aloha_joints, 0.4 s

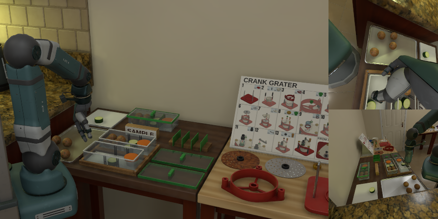R joints -46 -10 134 51 -50, 265 188 108, 11 -55 -83, -4 83 -55, 32, tips 15 14 124, 15 79 126, 6 44 74. Torso joints 487. Base. Camera -136 -1217 797, 43 82 -38, 89 -46 -1
[-0.799, -0.183, 2.344, 0.891, -0.870, 0.34, 0.015, 0.014, 0.124, 0.015, 0.079, 0.126, 0.006, 0.044, 0.074, 0.487, 0.000, 0.000, 0.000]

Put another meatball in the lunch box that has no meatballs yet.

[-0.982, -0.175, 2.375, 0.772, -0.166, 0.33, 0.015, 0.014, 0.124, 0.015, 0.079, 0.126, 0.006, 0.044, 0.074, 0.487, 0.000, 0.000, 0.000]
